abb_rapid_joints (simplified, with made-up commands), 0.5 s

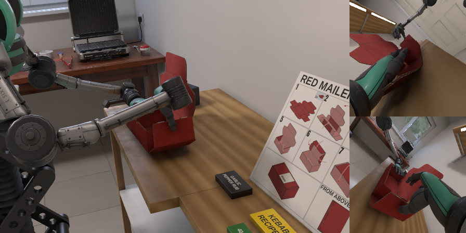R joints 19 34 -11 92 98 -78 -84, 469 -159 135, 21 46 -86, -3 88 47, 75, tips 14 1 124, 24 91 126, 6 91 125, -10 40 66, -21 39 59. L joints 22 24 -18 58 111 -75 -114, 465 128 -13, 18 -63 -75, -2 76 -65, 30, tips 56 -104 74, 28 -144 96, 4 -153 102, -18 -146 95, -40 -123 85. Torso joints 305. Base. Camera 199 -1184 543, 25 90 -36, 95 -30 -8
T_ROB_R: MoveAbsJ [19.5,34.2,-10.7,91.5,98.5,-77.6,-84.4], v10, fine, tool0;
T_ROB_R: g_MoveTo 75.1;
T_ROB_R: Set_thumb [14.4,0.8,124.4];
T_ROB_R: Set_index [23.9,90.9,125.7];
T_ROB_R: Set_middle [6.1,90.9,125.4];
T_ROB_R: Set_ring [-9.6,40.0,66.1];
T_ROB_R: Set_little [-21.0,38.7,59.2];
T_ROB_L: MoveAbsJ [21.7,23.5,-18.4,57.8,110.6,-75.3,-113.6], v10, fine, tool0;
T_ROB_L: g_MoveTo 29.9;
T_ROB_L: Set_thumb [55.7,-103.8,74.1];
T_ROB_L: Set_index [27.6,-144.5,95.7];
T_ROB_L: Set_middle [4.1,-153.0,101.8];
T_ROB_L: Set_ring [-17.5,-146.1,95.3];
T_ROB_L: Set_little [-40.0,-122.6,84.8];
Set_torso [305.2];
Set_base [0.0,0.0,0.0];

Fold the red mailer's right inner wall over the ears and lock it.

T_ROB_R: MoveAbsJ [14.0,36.6,-1.9,91.1,101.8,-76.2,-94.6], v150, fine, tool0;
T_ROB_R: g_MoveTo 66.8;
T_ROB_R: Set_thumb [15.4,1.0,124.4];
T_ROB_R: Set_index [23.9,83.9,125.7];
T_ROB_R: Set_middle [6.1,81.4,125.4];
T_ROB_R: Set_ring [-9.7,40.6,65.7];
T_ROB_R: Set_little [-20.7,38.7,59.2];
T_ROB_L: MoveAbsJ [21.6,23.5,-19.1,57.7,109.4,-74.6,-114.1], v20, fine, tool0;
T_ROB_L: g_MoveTo 25.5;
T_ROB_L: Set_thumb [56.1,-103.7,74.7];
T_ROB_L: Set_index [29.4,-136.6,103.9];
T_ROB_L: Set_middle [4.0,-153.0,101.8];
T_ROB_L: Set_ring [-17.0,-141.0,102.0];
T_ROB_L: Set_little [-39.9,-123.0,85.4];
